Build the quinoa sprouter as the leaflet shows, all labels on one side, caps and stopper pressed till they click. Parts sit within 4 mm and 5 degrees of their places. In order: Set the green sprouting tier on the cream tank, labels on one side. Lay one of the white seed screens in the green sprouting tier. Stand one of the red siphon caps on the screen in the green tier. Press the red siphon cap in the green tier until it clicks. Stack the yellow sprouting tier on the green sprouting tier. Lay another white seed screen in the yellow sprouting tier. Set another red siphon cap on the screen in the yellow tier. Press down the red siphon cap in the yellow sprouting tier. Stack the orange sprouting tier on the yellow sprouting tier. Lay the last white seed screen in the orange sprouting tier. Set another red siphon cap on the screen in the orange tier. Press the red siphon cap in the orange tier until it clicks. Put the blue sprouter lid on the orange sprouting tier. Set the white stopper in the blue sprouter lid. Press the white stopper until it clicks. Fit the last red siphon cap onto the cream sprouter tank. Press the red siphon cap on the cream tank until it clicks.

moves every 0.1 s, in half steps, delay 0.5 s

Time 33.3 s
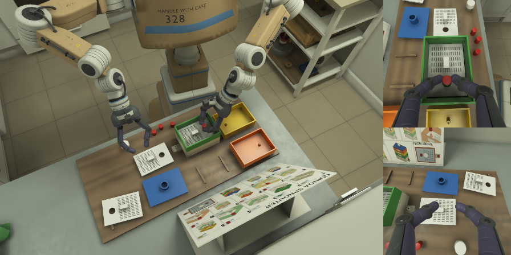C560 R453714356529577443411500454030t500476646i500523646e386640419 L509725382453586479454497589013t500515645i500485646e568642445

Lt500492497i500512495
Lt500497499i500504499
Lt500502500i500499500
Lt500504500i500497500
Li500497500
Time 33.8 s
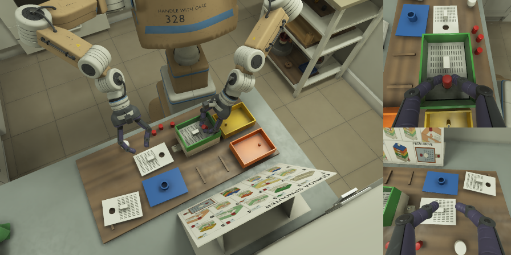C560 R453714356529577443411500454030t500476646i500523646e386640419 L509727382453586478454497589011t500514645i500486646e568643444

hold
Lt500502500i500497500
hold
L502494502t500502501i500498501
L502486502
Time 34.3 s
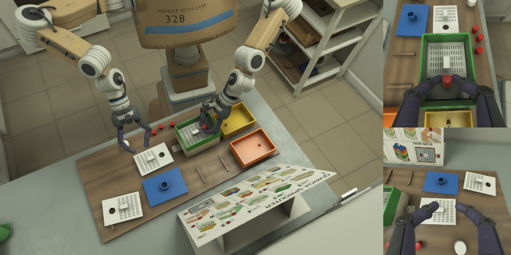C560 R453714356529577443411500454030t500476646i500523646e386640419 L509727382453586478454497589015t500516645i500485646e568643444

L503478505i500499501
L504476511
L505482517
L506488513
hold
hold
